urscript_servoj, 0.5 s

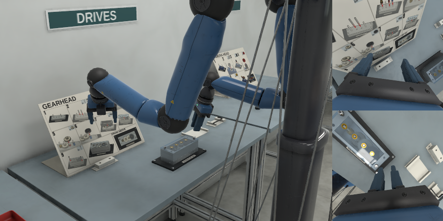R joints -14 -17 119 -1 -86 136, 383 -145 110, 28 5 -96, 82 -54 21, 21. L joints 7 13 99 22 -91 135, 587 194 194, 37 -33 -86, -67 -74 0, 80. Torso joints 805. Base. Camera -438 994 677, 62 -71 -33, -76 -65 -1
servoj([-0.2411, -0.2941, 2.0856, -0.0169, -1.5083, 2.3690]) # right
rq_move(197) # right
servoj([0.1233, 0.2285, 1.7233, 0.3879, -1.5861, 2.3640]) # left
rq_move(37) # left
set_torso([0.805])
set_base([0.000, 0.000, 0.0000])

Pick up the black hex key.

servoj([0.1392, -0.3547, 2.0649, 0.0788, -1.2087, 2.3980]) # right
servoj([0.1220, 0.2288, 1.7234, 0.3865, -1.5859, 2.3651]) # left
set_base([0.000, 0.000, 0.0002])
